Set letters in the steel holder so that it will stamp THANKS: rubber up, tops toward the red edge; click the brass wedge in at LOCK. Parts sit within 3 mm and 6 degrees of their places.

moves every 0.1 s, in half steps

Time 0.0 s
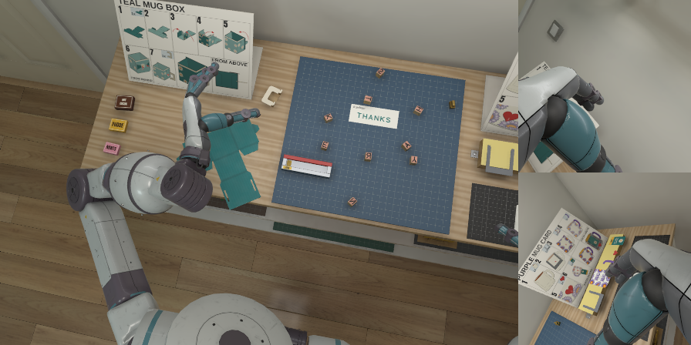C574 R634788295474552581594532510119t521486652i530630654m506630655e632839172 L468756369571529564566505425119t521513652i530370654m506370654e366820328

hold
B500501501
B498505502
B496511505
B495516507
B494520510
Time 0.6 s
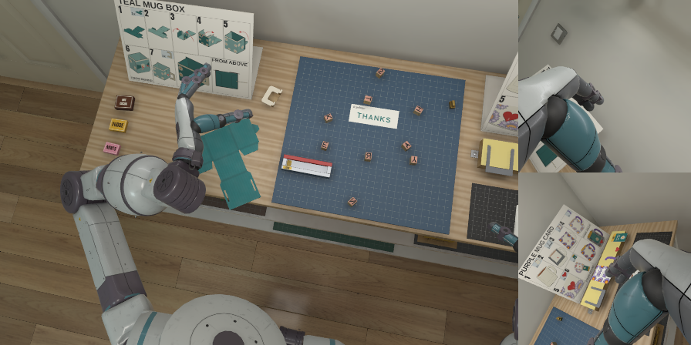C574 R629789297472552581594532511119t521486652i530630654m506630655e628839174 L462756368570529565567506426119t521513652i530370654m506370654e360820326

B492525511
B491528513
B490531514
B489533516
B488535517
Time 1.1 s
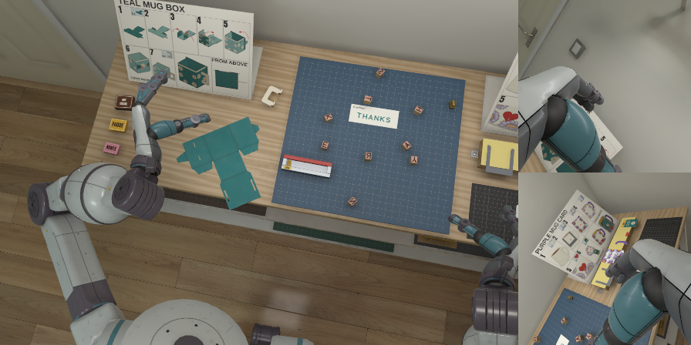C574 R607788302468552579593532516119t521486652i530630654m506630655e613839180 L436756365566529569571505430119t521513652i530370654m506370654e336820318

B488536517
B488536517
B488536516
B488534516
B489532515
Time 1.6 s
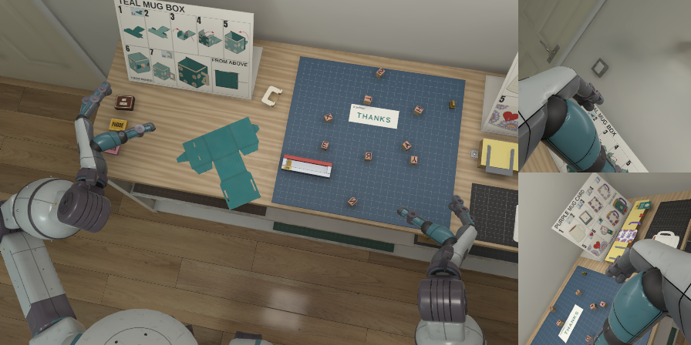C574 R578788307464552577592532522119t521486652i530630654m506630655e592839185 L404756360562529573575505434119t521513652i530370654m506370654e308820306

B490529514
B492526512
B493522510
B495517508
B496512506
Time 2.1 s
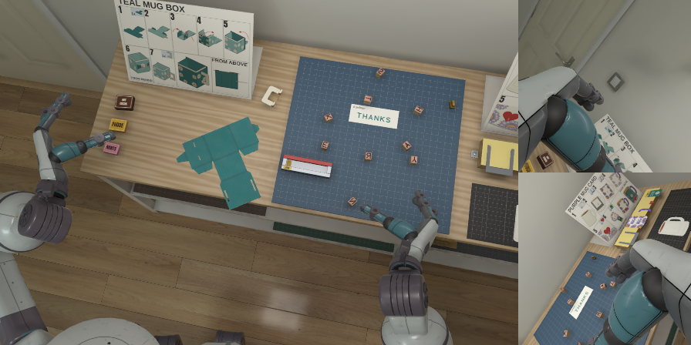C574 R559788310460552576591532526119t521486652i530630654m506630655e579839189 L382756354559529576578505437119t521513652i530370654m506370654e289820296

B498507503
hold
hold
hold
hold
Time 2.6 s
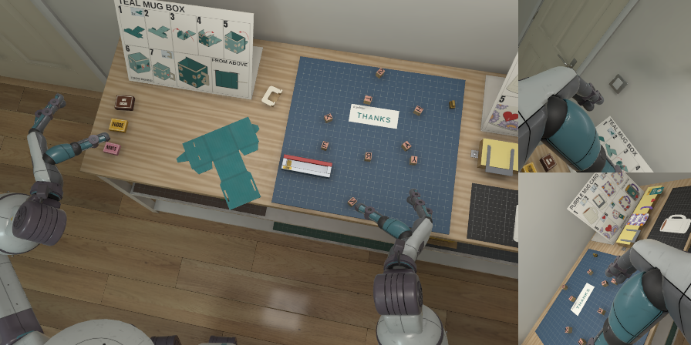C574 R557789310460552575591532526119t521486652i530630654m506630655e577839189 L381756354558529576578505438119t521513652i530370654m506370654e287820295

hold
hold
hold
hold
hold
Ri498500500m500488500
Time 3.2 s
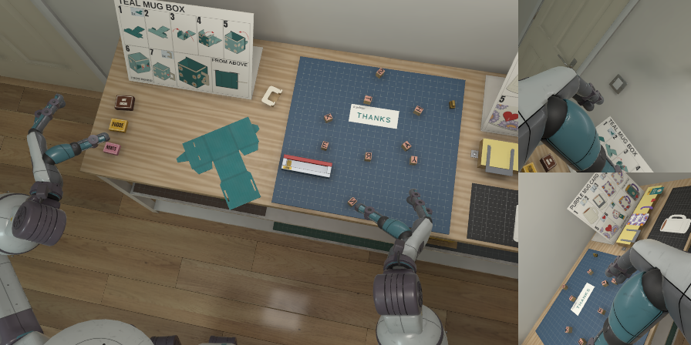C574 R557788310460552575591532527119t521486652i530630654m506630655e577839189 L380756354558529576578505438119t521513652i530370654m506370654e287820295

Ri495500500m500458491
Ri493500499m501433464
Ri494500499m503441446
Rm501469455
Rm501492478
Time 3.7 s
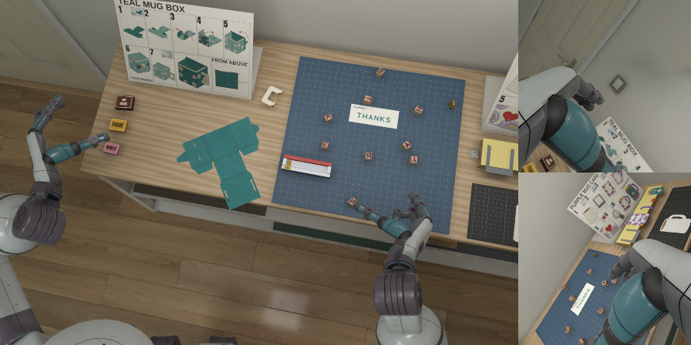C574 R557788310460552575591532527085t521486652i522629653m508555601e577839189 L380756354558529576578505438119t521513652i530370654m506370654e287820295

Rm501497491
Rm500499494
hold
hold
hold
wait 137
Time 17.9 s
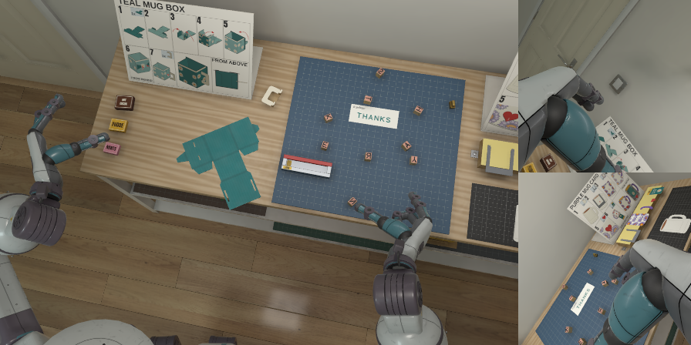C574 R557788310460552575591532527085t521486652i522629653m508554594e577839189 L380756354558529576578505438119t521513652i530370654m506370654e287820295

R500510515499502498500t500502500i499491502
R500522532497506497500t500505501i500488502
R499536552495510493500t500508501i500486501
R498544565494512491500t500509501i500489500
R497548572494512491500t500510500i500490500
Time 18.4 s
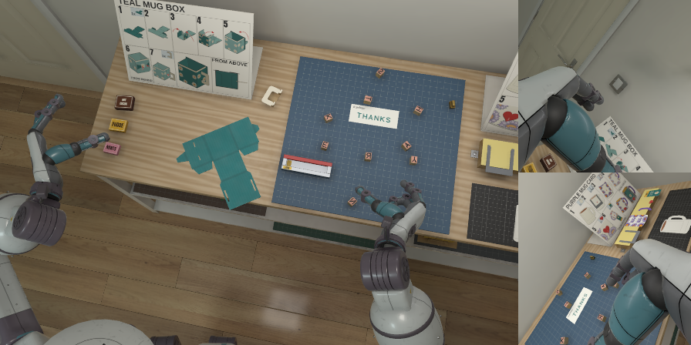C574 R557797323468557576594528519067t522496653i522612654m508554594e579833191 L380756354558529576578505438119t521513652i530370654m506370654e287820295

R498548576494512491500t500511500i500490500
R499548578494514491500t500511500i500489500
R499548578494514491500t500511500i500489500
R499548578493514492500t500511500i500489500
R499548578493514492500t500511500i501489500
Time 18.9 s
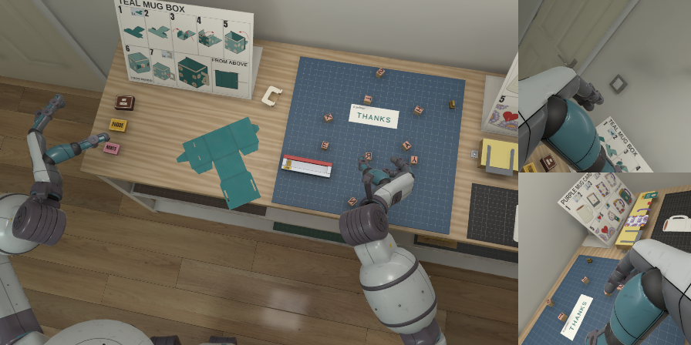C574 R557810344481564575597522505041t522513653i522595654m508554593e583814201 L380756354558529576578505438119t521513652i530370654m506370654e287820295

R497548579493514492500t500511500i501489500
R499546578493514492500t500510500i500496500
R499546578493514492500t500510500i500496500
R500546580493514492500t500510500i500497500e479406592
R498546581491514493500t500501500i500496500m500500499
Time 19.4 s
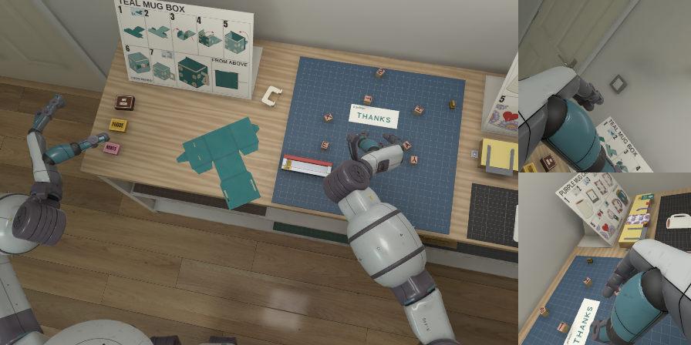C574 R558824366495570572598515492021t522528653i523586655m508554593e581787222 L380756354558529576578505438119t521513652i530370654m506370654e287820295

R498548581491514493500t501510498i502485497m500500497
R498544581491514493500t500501500i500499500m500501500
R500546580491514493500t500502500i499500500
R500546580491514493500t500509499i500494499m500500499
R498548581489514494500t499499501i499503501m500500501
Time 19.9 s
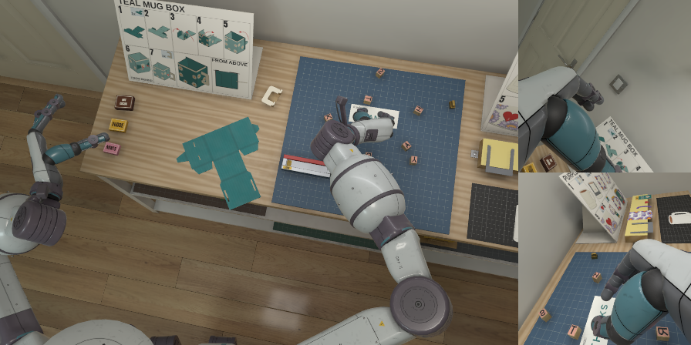C574 R558837387508576565597508478010t522535652i524578653m508554592e568770252 L380756354558529576578505438119t521513652i530370654m506370654e287820295

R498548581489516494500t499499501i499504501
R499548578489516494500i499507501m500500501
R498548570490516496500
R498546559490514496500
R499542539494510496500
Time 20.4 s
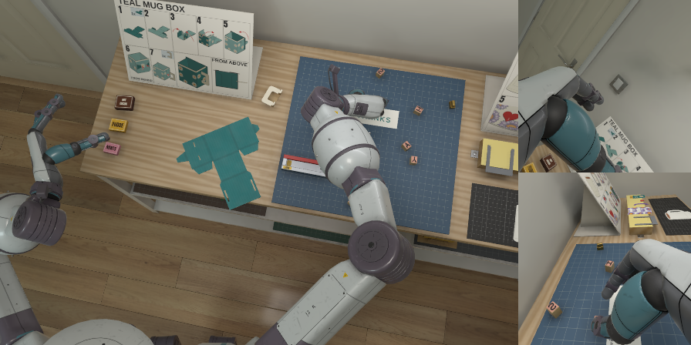C574 R558851406520581555594501465017t521532654i523584655m508554593e549770279 L380756354558529576578505438119t521513652i530370654m506370654e287820295

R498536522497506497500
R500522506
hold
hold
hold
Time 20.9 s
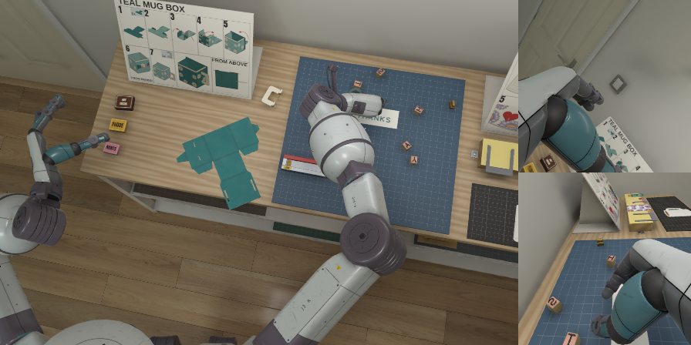C574 R558855407521582554593500463017t521532654i523584655m508554593e545772284 L380756354558529576578505438119t521513652i530370654m506370654e287820295

R497488508
R493478516500502500500
R481480529500504500500
R474490543500506500500e467520535
R472500548e469540540
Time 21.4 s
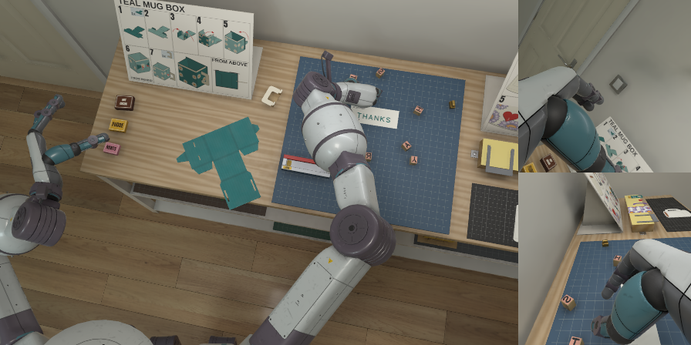C574 R554851415523582553592500460017t521532654i523584655m508554593e540773289 L380756354558529576578505438119t521513652i530370654m506370654e287820295

R475510545500504500500e470544538
R482518531502504499500e479540528
R491520516e488532518
R499512507
hold
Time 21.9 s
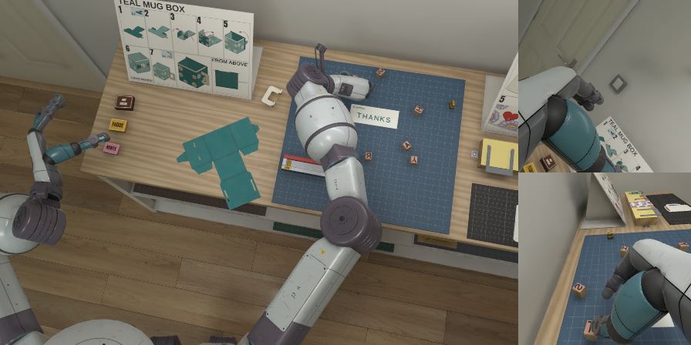C574 R551855421524582553591500458017t521532654i523584655m508554593e535782296 L380756354558529576578505438119t521513652i530370654m506370654e287820295

hold
hold
R494494511500502500500
R486488523
R483496526499502498500e473520524
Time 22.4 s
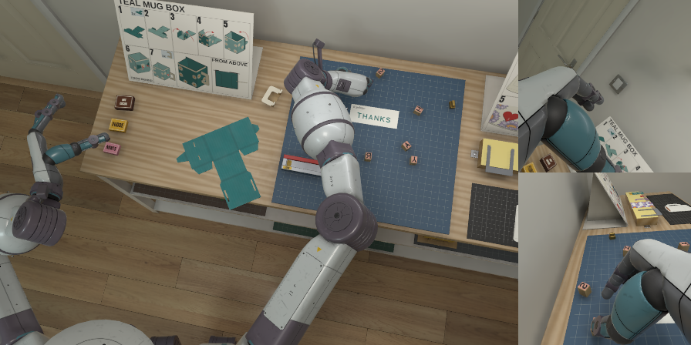C574 R549853424524581553590500457017t521532654i523584655m508554593e532782298 L380756354558529576578505438119t521513652i530370654m506370654e287820295

R486510523e478532522
R493512514502502499500e488524513
hold
hold
hold
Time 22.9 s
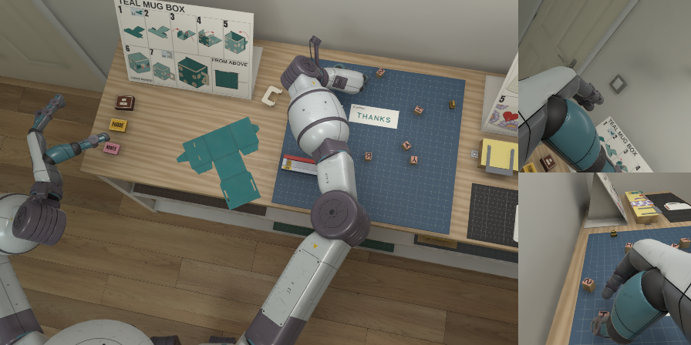C574 R547855426526581553590500456017t521532654i523584655m508554593e529787300 L380756354558529576578505438119t521513652i530370654m506370654e287820295

R501508502
R501516504500498500500
R501526504
R501530502
R500526500
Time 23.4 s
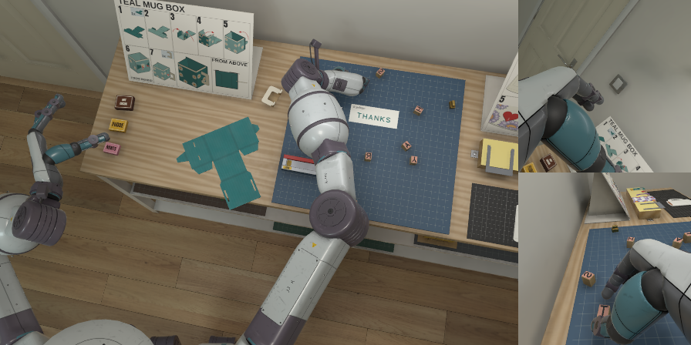C574 R547861427525581553590500457017t521532654i523584655m508554593e529789301 L380756354558529576578505438119t521513652i530370654m506370654e287820295

R500520500t500505499i500499500
R500512500t500508499i500496500
R500506500t500507500i501492501
Ri500496500
Rt500503500i500495500
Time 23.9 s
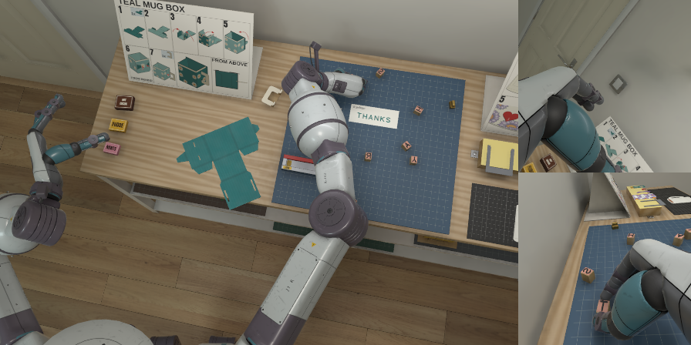C574 R547863427525581553590500457008t521538654i523579655m508554593e529791301 L380756354558529576578505438119t521513652i530370654m506370654e287820295

Ri501496499
Rt501507498i502491498m500500497
Rt501512496i502486496m500499496
R499498498t502513496i502486496
R499482496500496500500t502514496i502485496m500500496
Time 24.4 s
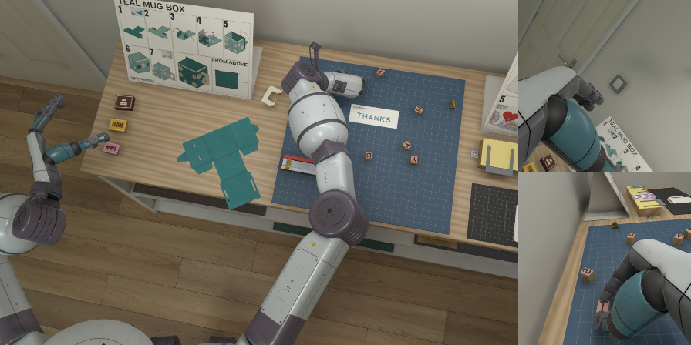C574 R547862427525581553590500457005t521540653i524577655m508554589e529791301 L380756354558529576578505438119t521513652i530370654m506370654e287820295

R496464491500490500500i502486496m500500496
R494456474500480500500m500500496
R491460456498470501500m500500496
R489470446498464501500
R486480443501462502500m500500496
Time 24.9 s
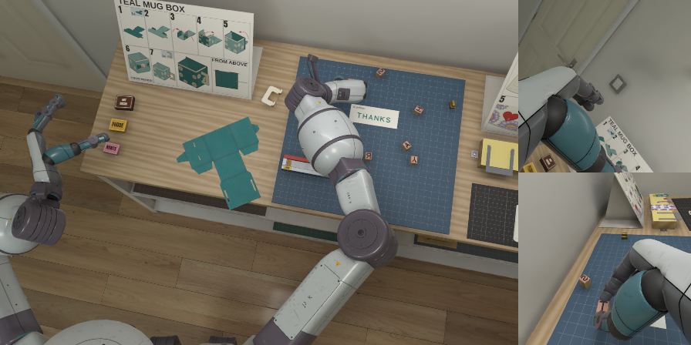C574 R544852417512581557598499481005t521540653i524576655m508554583e544782288 L380756354558529576578505438119t521513652i530370654m506370654e286820295

R484488444501460502500
R483492442499460503500i502487496m500501497
R483494440499460503500
R483496440501462502500
R484496439500462500500m500501499e559518412
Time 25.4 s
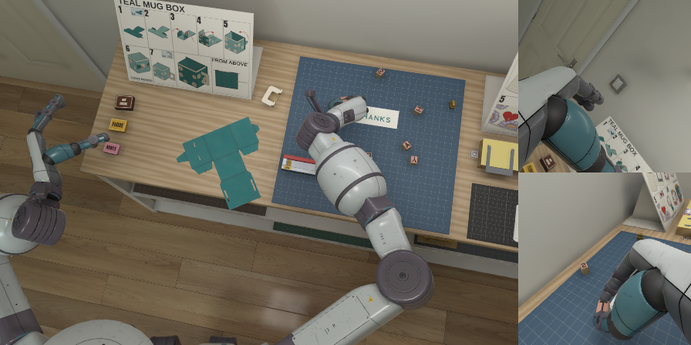C574 R539850401491581558599499516006t521540653i524576655m509555580e563780265 L380756354558529576578505438119t521513652i530370654m506370654e286820295

R485496441498460501500
R483500442499460503500
R483498442501460502500
R484500439501462502500
R483502440499462503500
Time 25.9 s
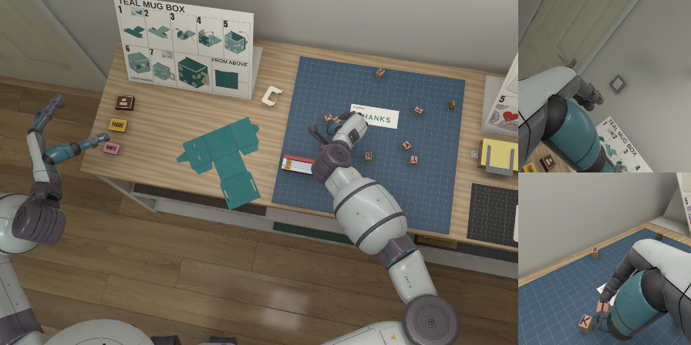C574 R533850384472581551587499550006t521540653i524576655m509556579e575786243 L380756354558529576578505438119t521513652i530370654m506370654e287820295

R483502442499460503500
R484504444501460502500
R484504444501460502500
R484504444499460503500
R484504444501462502500
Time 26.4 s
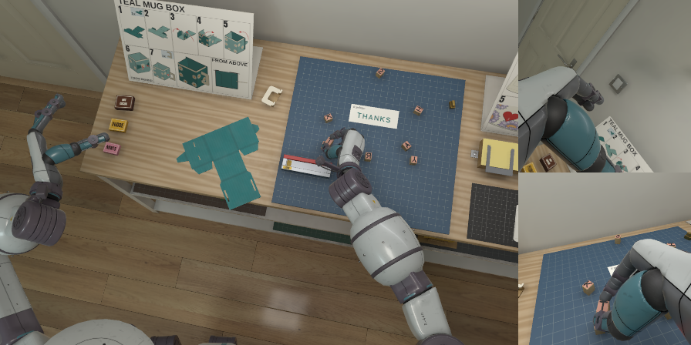C574 R528850368455582537563500578006t521540653i524576655m509556579e581795223 L380756354558529576578505438119t521513652i530370654m506370654e287820295

R485508446501462502500
R486508448499460503500
R484510450498460501500
R486516460500466500500
R491520471501472502500
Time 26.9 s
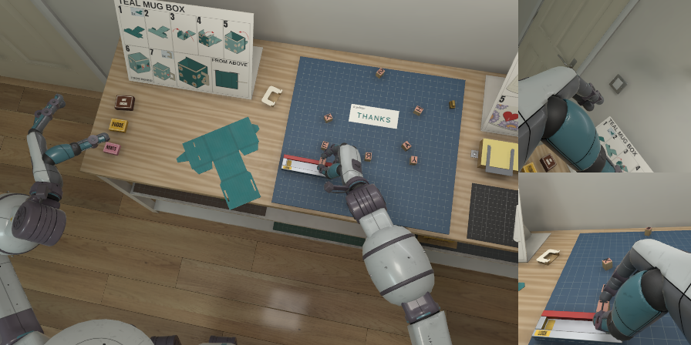C574 R523853354446582520534499594006t521540653i524576655m509556579e583803210 L380756354558529576578505438119t521513652i530370654m506370654e287820296

R496516484499484503500
R500506496
R502502499498498501500
hold
hold
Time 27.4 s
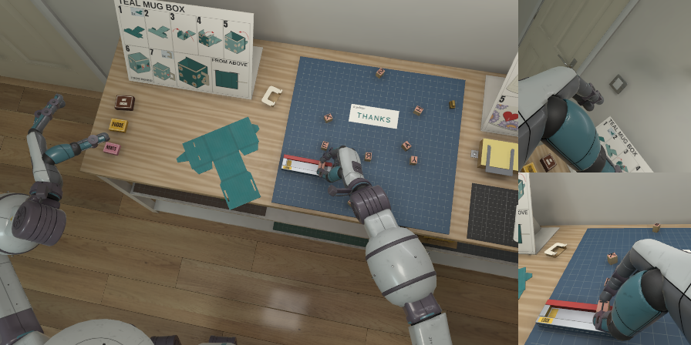C574 R523855353444581517529500596006t521540653i524576655m509556579e583804209 L380756354558529576578505438119t521513652i530370654m506370654e287820296

R508506499
R514514497
R509516496
R504512499
R502508499
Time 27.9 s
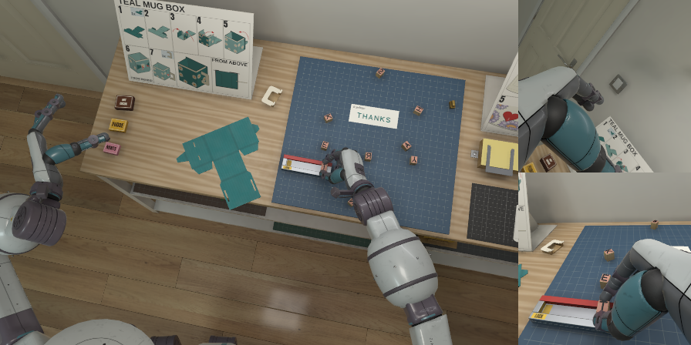C574 R525858352444581517529500596006t521540653i524576655m509556579e583805208 L380756354558529576578505438119t521513652i530370654m506370654e287820296

R502508499
R502508499
R502508499
hold
hold
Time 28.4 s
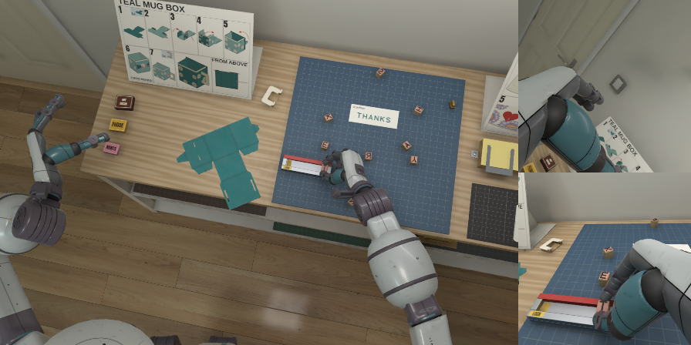C574 R525859352444581517529500596006t522540653i524576655m509556579e583805208 L380756354558529576578505438119t521513652i530370654m506370654e287820296

hold
Rt501507498i501493498
Rt500499500i500499500
Ri500501500
Rt500499500
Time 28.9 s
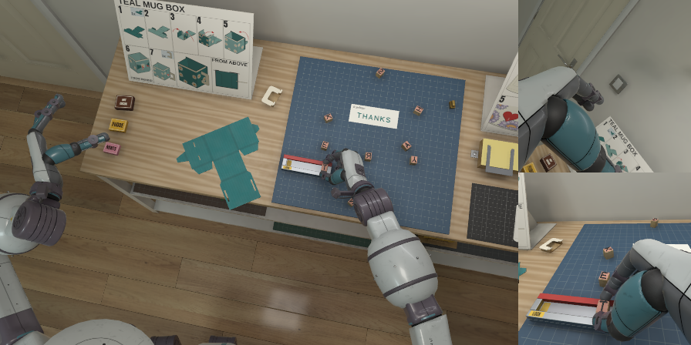C574 R525859352444581517529500596008t522538653i523578655m509556579e583805208 L380756354558529576578505438119t521513652i530370654m506370654e287820296

Rt500499500i500501500
Rt500498500
Rt499494500i499505499m500500501
Rt499491500i499507499m500501504
Rm500499508
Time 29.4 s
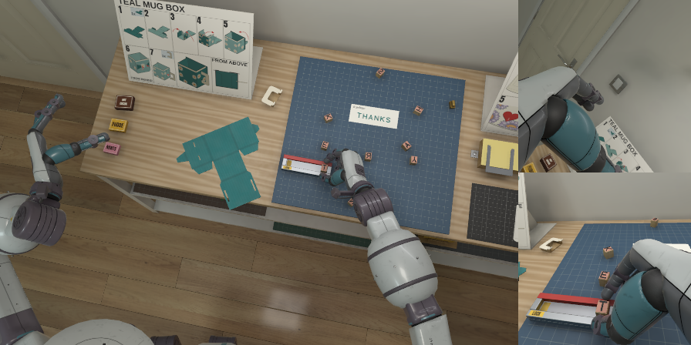C574 R525860352444581517529500596018t521532653i523584654m509556581e583805208 L380756354558529576578505438119t521513652i530370654m506370654e287820296

Rt500497500i500503500m500496507
R500496500t500501500m500499507
R500490500i500499500m500500506
R503480503500502500500
R509468505501508502500
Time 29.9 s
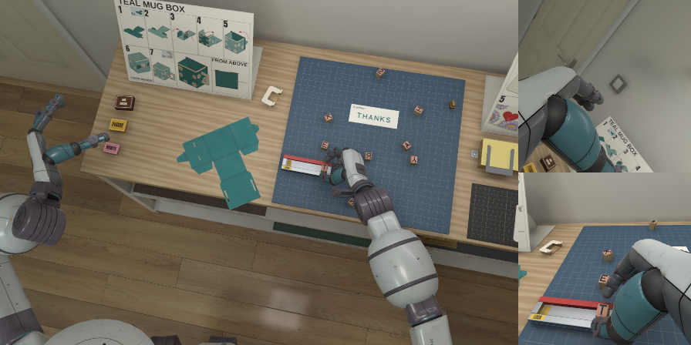C574 R526856353444581518530500595018t521531653i523585655m509554591e583805208 L380756354558529576578505438119t521513652i530370654m506370654e287820296

R517466510500518500500m500500502
R528472517500528500500
R537480522500534500500
R541486527499536498500
R543490528499538498500
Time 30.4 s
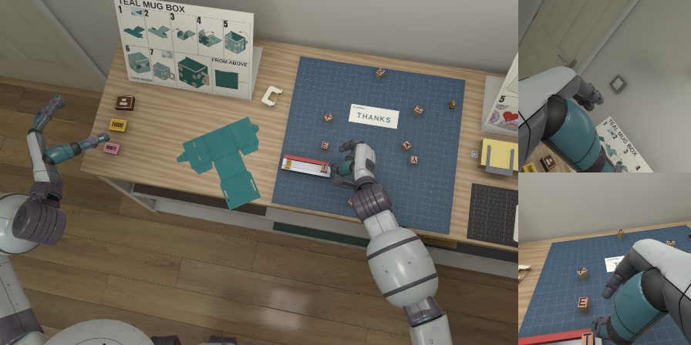C574 R535850359451581532556501583018t521531653i523585655m509554593e583805208 L380756354558529576578505438119t521513652i530370654m506370654e287820296

R543492528500538500500
R543494528502536499500
R544496530501536497500
R546496529499538498500
R544498530499538498500
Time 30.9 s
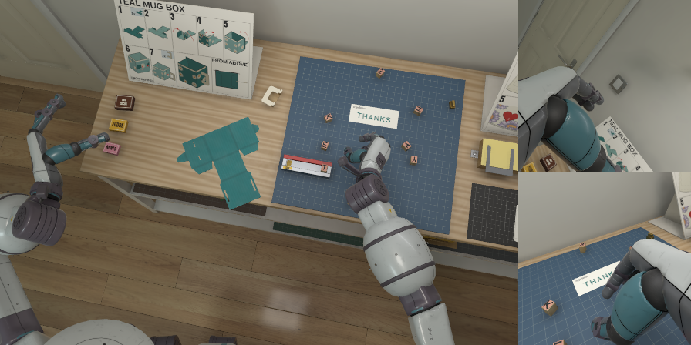C574 R548848367465581547581501559018t521531653i523585655m509554593e583800214 L380756354558529576578505438119t521513652i530370654m506370654e287820296

R544500530499536498500
R544500530499536498500e493474548
R547500531499538498500e490476551
R545502532499538498500e489476554
R545502532499536498500
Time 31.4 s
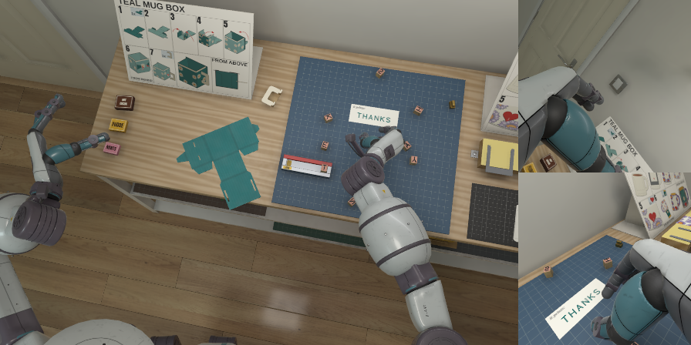C574 R561848376483581556596501528018t521531653i523585655m509554593e581793226 L380756354558529576578505438119t521513652i530370654m506370654e287820296

R543502532499536498500
R543502532499538498500
R543502532499538498500
R545504532497536499500
R545506532497536499500
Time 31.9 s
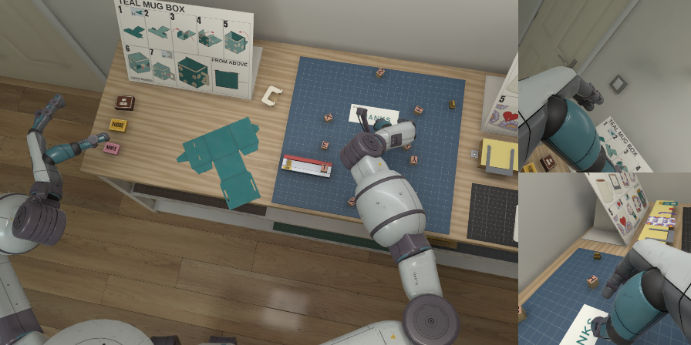C574 R575849385502581558600501495018t521531653i523585655m509554593e575786243 L380756354558529576578505438119t521513652i530370654m506370654e287820295

R543506532499538498500
R543506532499538498500
R543506532497538499500
R541508533497538499500
R540510531499536498500
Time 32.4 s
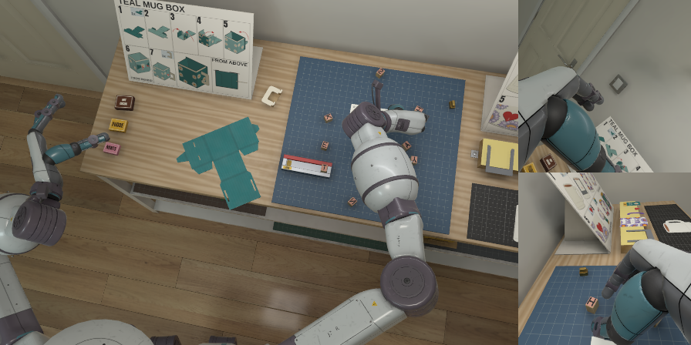C574 R587851394522581554592501461018t521531653i523585655m509554593e565782262 L380756354558529576578505438119t521513652i530370654m506370654e287820295

R540512531499536498500
R532518526499534498500
R521526520499528498500
R513524512499518498500
hold
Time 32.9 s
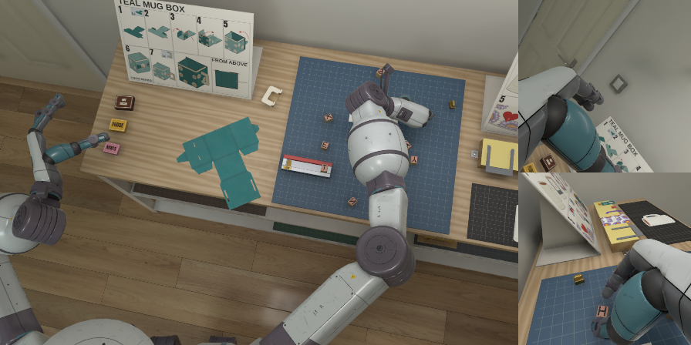C574 R594856399535581547580501440018t521531653i523585655m509554593e554785279 L380756354558529576578505438119t521513652i530370654m506370654e287820295

hold
hold
hold
R504508500
R511516500
